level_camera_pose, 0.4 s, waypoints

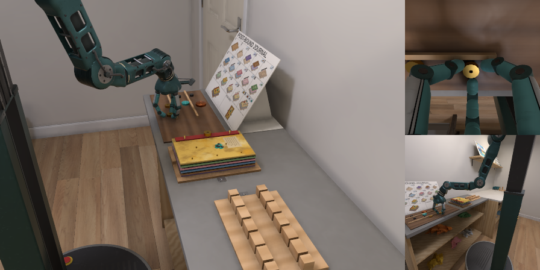R -128 606 1246, 0 100 0, -28 0 -96, 28, tips 0 -23 153, 19 11 152, -20 11 152. Base. Camera 630, 0 49 87, 100 0 0
R468652562500600500472500404028t500500500i500500500m500500500 B500500500

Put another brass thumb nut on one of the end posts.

R468652562500600500472500404026t500503500i498499501m503499500
